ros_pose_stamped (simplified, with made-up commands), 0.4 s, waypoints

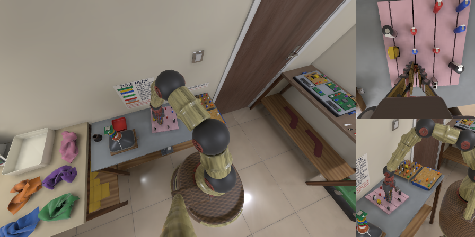R 554 219 45, 0 0 -100, -5 -100 0, 10. Camera 44 181 1001, 47 -11 -88, -22 -97 0
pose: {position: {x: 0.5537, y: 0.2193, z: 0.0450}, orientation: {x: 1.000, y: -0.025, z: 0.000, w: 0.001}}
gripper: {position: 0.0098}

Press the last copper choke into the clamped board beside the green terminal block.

pose: {position: {x: 0.5477, y: 0.2005, z: 0.1021}, orientation: {x: 0.999, y: -0.055, z: 0.001, w: 0.001}}
gripper: {position: 0.0000}
